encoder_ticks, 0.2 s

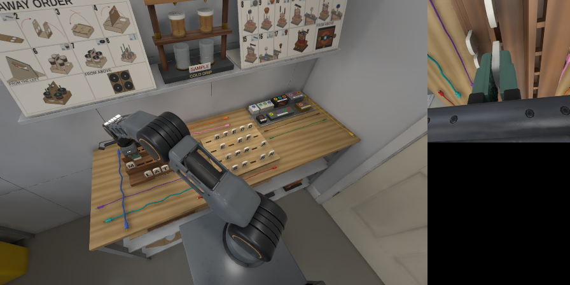R joints -31 57 66 0 57 -59, 560 305 150, 0 0 -100, 100 2 0, 7. Torso joints 543. Base. Camera 10 138 804, 57 -24 -79, -38 -92 0
1690,2694,2796,2045,2701,1373,7,543,0,0,2048

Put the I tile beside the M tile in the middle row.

1690,2696,2793,2046,2701,1373,0,543,0,0,2048
